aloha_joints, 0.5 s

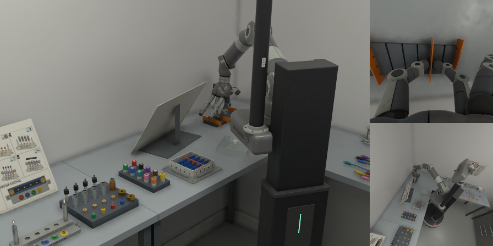R joints 9 64 11 65 -23 64 -139, 737 -8 40, -6 10 -99, -52 85 12, 11, tips 0 -18 176, 30 123 159, 0 16 178, -30 125 157. Torso joints 858. Camera -1583 871 976, 89 -26 -37, -28 -96 1
[0.162, 1.118, 0.201, 1.143, -0.403, 1.123, -2.429, 0.07, 0.000, -0.018, 0.176, 0.030, 0.123, 0.159, 0.000, 0.016, 0.178, -0.030, 0.125, 0.157, 0.858]

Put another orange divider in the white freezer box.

[0.162, 1.118, 0.201, 1.143, -0.403, 1.123, -2.429, 0.00, 0.000, -0.012, 0.176, 0.030, 0.125, 0.156, 0.000, 0.008, 0.178, -0.030, 0.124, 0.156, 0.858]
